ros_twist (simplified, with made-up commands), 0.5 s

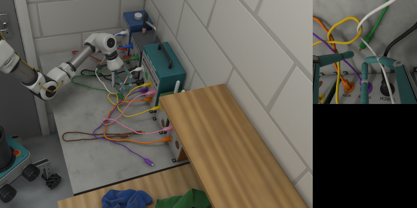R 565 -444 57, 7 -42 -91, 99 17 0, 22, tips 0 -35 199, 7 4 200, -7 4 200. Base. Camera -438 -1157 1372, 59 30 -75, 58 -81 13

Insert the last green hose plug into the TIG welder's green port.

twist: {linear: {x: 0.000, y: 0.001, z: -0.011}, angular: {x: -0.01, y: 0.00, z: -0.01}}
gripper: {position: 0.022}
thumb: {thumb_x: 0.000, thumb_y: 0.000, thumb_z: 0.000}
index: {index_x: 0.000, index_y: 0.000, index_z: 0.000}
middle: {middle_x: 0.000, middle_y: 0.000, middle_z: 0.000}
cmd_vel: {linear: {x: 0.000, y: 0.000}, angular: {z: 0.000}}
